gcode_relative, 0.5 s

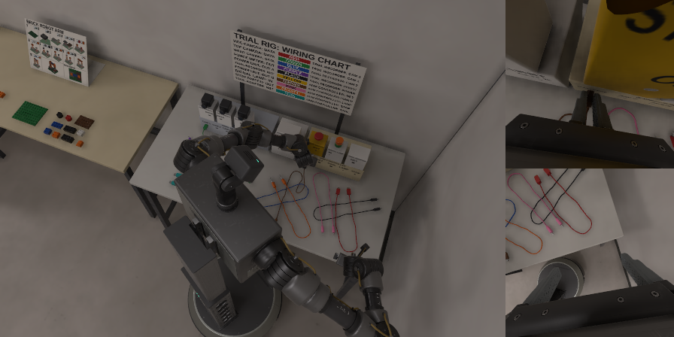R 392 -342 208, 33 16 -93, 42 -91 0, 110. L 642 183 73, 43 25 -87, 50 -87 0, 12. Base. Camera -194 -463 1874, 29 38 -88, 79 -62 -1

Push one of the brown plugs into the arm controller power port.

T2 G91 G1 X0.5 Y-0.5 Z0.9 A0.0 B-0.1 C0.0 S22.2
